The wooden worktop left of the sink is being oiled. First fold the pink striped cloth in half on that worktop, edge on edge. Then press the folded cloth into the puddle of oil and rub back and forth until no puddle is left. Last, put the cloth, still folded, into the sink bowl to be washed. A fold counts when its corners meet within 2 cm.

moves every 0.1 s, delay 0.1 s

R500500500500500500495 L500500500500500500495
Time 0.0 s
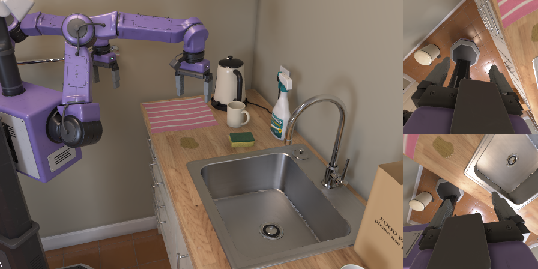C531 R496637537500600500588500452094e412578526 L408652597500600500588500452094e324598606

R503508511501503498500 L506506501501503498500
R508520528503508496495 L515515502504508495495
R512531545505512494500 L524523503506512493500
R515537553506514493495 L529528504507514492495
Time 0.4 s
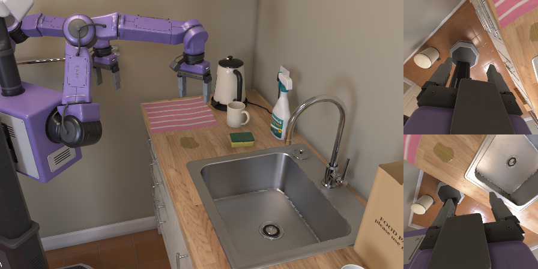C531 R497641541503600501585498448084e413579528 L410654597503600502585498448084e325598606

R516539555506515493500e509513520 L531529504507515491500
R516539555506516493495e512511516 L531529503507515491495
R515539555506516492500e515509511 L531528502507515491500
R516538555507515492494e518508509 L530528503507515491494
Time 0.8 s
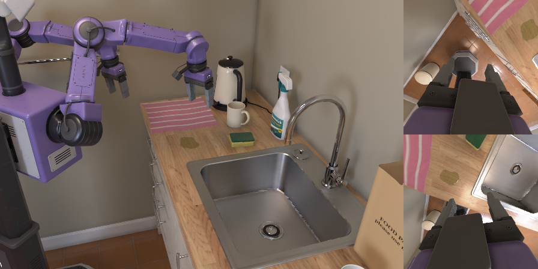C531 R503654560511599506575496434074e416584535 L421664598514599509575495434074e330603608

R516538556507515492500e519511511 L530529503507515491500
R516538556507515492495e520515515 L531529504507515490495
R516538556507515492500e516522522 L531529503507515490500
R516538556507515492495e516526524 L531528503507515490495
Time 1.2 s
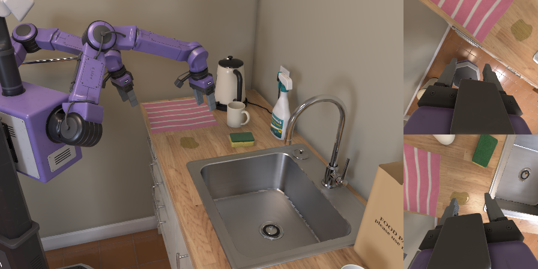C531 R508666578521597510561495421063e422587539 L431674599526596513562494421063e335608609

R516538555507515492500e515531527 L530528502507515491500
R516538555507515491495 L530528502507516491495
R516538555507516491500 L530528502508516491500
R516538555507516491495 L531528503508515490495
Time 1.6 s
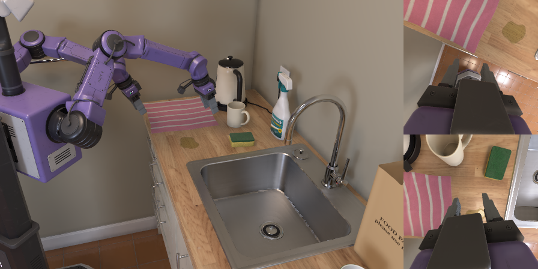C531 R514681598533593512544496410053e428601550 L442684600539591515544496410053e341617610

R516538555507515492500 L531528502507515490500
R516538555507515492500 L530528502507515491500
R513530544506512493500 L524522501506512493500
R508519527 L515513501
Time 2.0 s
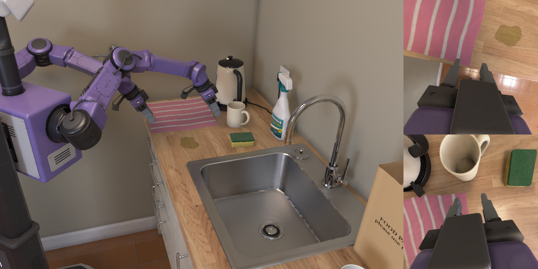C531 R520693615543589511528499404048e433619559 L452694600550585514528499404048e345625610

hold
hold
L499499499500500499500
hold
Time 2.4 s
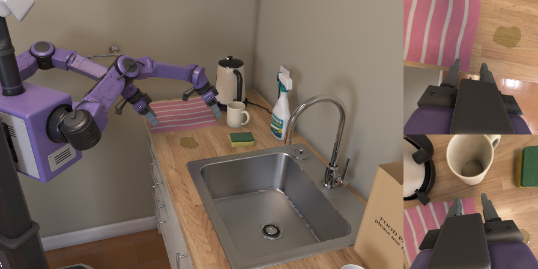C531 R521695618546588512525500403048e434623560 L454695600552584514526500403048e346626610

hold
L500500501
hold
hold
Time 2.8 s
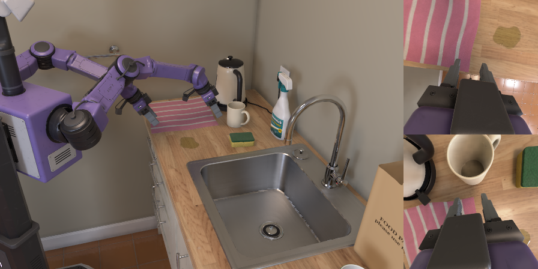C531 R521695618546588512525500403048e434623560 L454695600553584514526500403048e346626610

hold
hold
R500502500500500500485 L500502501500500500485
R499514500 L499513501
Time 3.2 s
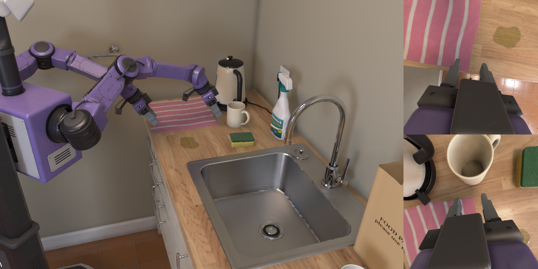C531 R521695618546588512525500403047e434623560 L454695600553584514526500403041e346626610

R499526500500500500481 L498526501500501500487
R499532500 L498532501
R499530501 L499529501
R499523500 L499523501
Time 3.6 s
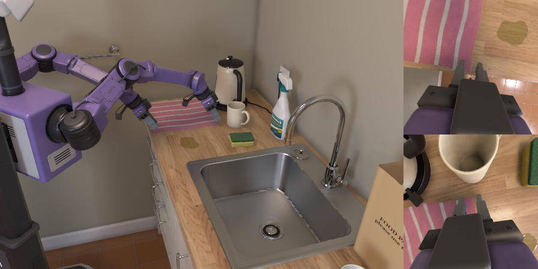C531 R520703618546588512525500403028e434626560 L453702601553584514525500403028e346629610

R499517500 L499517499
R499509500500500500500 L499510499
hold
R500502500
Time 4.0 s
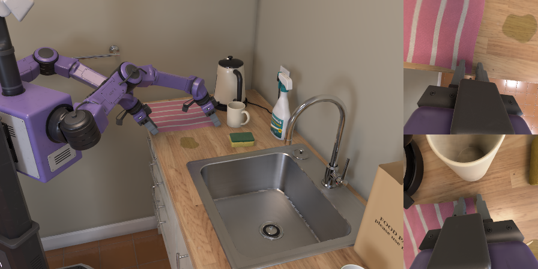C531 R520708618546588512525500403028e435629561 L453708601553584514525500403028e347632611

R500502500500500500472 L500502500500500500472
hold
hold
hold
